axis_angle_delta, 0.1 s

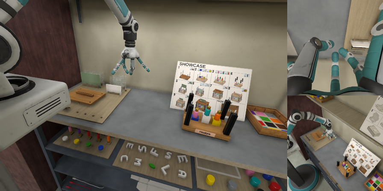R 617 -148 229, -1 -1 -100, 78 62 -1, 18, tips 0 -17 147, 113 -36 129, 10 13 147, -10 14 146, -110 -35 132. Base. Camera -143 -411 486, 87 19 -46, 24 -97 6

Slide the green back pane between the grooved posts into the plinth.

position: 2.1 5.8 0.1; rotation: 0.06 -0.04 -1.00 6.0; gripper: 1.8; thumb: 0.0 0.0 0.0; index: 0.0 0.0 0.0; middle: 0.0 0.0 0.0; ring: 0.0 0.0 0.0; little: -0.3 -0.1 -0.4
base: 0.0 0.0 0.0
